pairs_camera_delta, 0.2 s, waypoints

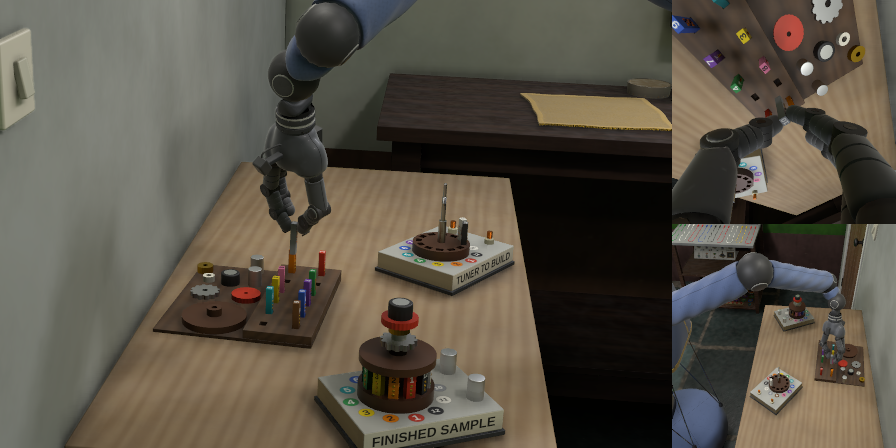R -61 -7 1790, 0 80 61, -70 -43 57, 15, tips 0 -12 177, 15 11 179, -15 39 178. Base. Camera 718, 4 -94 -33

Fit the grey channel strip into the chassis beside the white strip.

position x=+30 y=-33 z=+10 rotation rx=-0.6 ry=+15.6 rz=+5.5 grip=-15 thumb thumb_x=+0 thumb_y=+4 thumb_z=-1 index index_x=+0 index_y=-6 index_z=-3 middle middle_x=+0 middle_y=+1 middle_z=+0 | base forward=+0 left=+0 turn_left=+0.0
